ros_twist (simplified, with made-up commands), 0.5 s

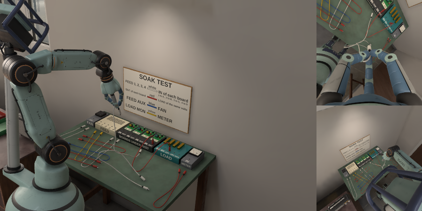R 309 -72 406, 30 -8 -95, 24 -96 15, 2, tips 0 -7 146, 9 5 147, -8 3 146. Base. Camera -765 -1051 1131, 74 51 -45, 58 -82 3

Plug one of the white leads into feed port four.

twist: {linear: {x: -0.018, y: -0.006, z: 0.235}, angular: {x: -0.08, y: -0.28, z: -0.01}}
gripper: {position: 0.000}
thumb: {thumb_x: 0.000, thumb_y: 0.000, thumb_z: 0.000}
index: {index_x: 0.000, index_y: 0.000, index_z: 0.000}
middle: {middle_x: 0.000, middle_y: 0.000, middle_z: 0.000}
cmd_vel: {linear: {x: 0.000, y: 0.000}, angular: {z: 0.000}}
